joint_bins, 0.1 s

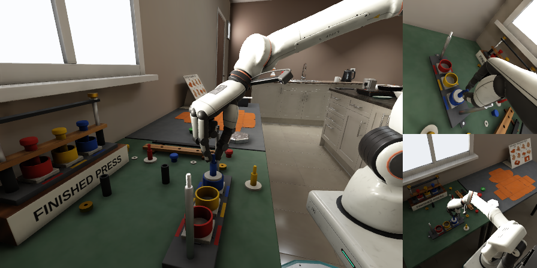R joints 19 -15 128 27 54 -85, 501 -18 119, 5 3 -100, 88 47 6, 0, tips 23 51 176, 23 78 179, 9 63 91, -14 60 81, -31 59 74. Torso joints 411. Base. Camera 509 453 337, 4 -94 -33, -100 -4 0

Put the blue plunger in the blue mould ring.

128 129 130 130 126 126 0 128 128 128 128 128 128 128 128 128 128 128 128 128 128 128 128 128 128 128
